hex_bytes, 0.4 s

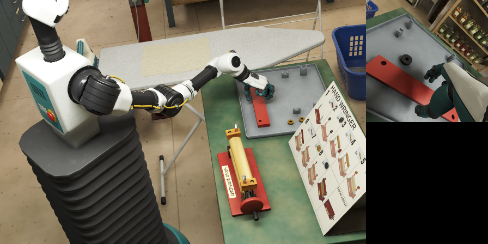R 139 1247 1502, -1 100 0, 100 1 3, 63, tips 15 8 125, 24 86 126, 6 86 126, -10 40 66, -21 39 60. Base. Camera 1291, -9 66 74, 99 14 0

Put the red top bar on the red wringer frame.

7ED8047FD80080080058B800800800800800800800800800800800800800800800800800800
